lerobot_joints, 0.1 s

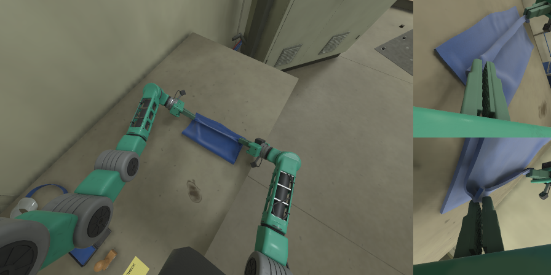R joints -7 3 45 33 85 -85 155, 551 29 862, 14 85 -51, -69 45 56, 4. L joints 28 11 34 37 100 -122 158, 525 291 865, 21 -84 -50, -66 -50 56, 4. Torso joints 340. Base. Camera 247 31 1537, 30 20 -93, 55 -83 0
{"right_j1.pos": -6.6, "right_j2.pos": 2.8, "right_j3.pos": 45.3, "right_j4.pos": 32.8, "right_j5.pos": 85.4, "right_j6.pos": -84.9, "right_j7.pos": 155.4, "right_grip.pos": 4, "left_j1.pos": 28.4, "left_j2.pos": 10.9, "left_j3.pos": 34.2, "left_j4.pos": 37.1, "left_j5.pos": 99.5, "left_j6.pos": -121.6, "left_j7.pos": 157.9, "left_grip.pos": 4, "t1.pos": 340.0, "forward.pos": 0.0, "left.pos": 0.0, "turn_left.pos": 0.0}

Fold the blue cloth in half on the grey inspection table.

{"right_j1.pos": -6.6, "right_j2.pos": 3.6, "right_j3.pos": 44.9, "right_j4.pos": 32.4, "right_j5.pos": 85.4, "right_j6.pos": -84.8, "right_j7.pos": 155.2, "right_grip.pos": 6, "left_j1.pos": 28.4, "left_j2.pos": 11.0, "left_j3.pos": 34.1, "left_j4.pos": 37.0, "left_j5.pos": 99.5, "left_j6.pos": -121.6, "left_j7.pos": 158.0, "left_grip.pos": 0, "t1.pos": 340.1, "forward.pos": 0.0, "left.pos": 0.2, "turn_left.pos": 0.0}
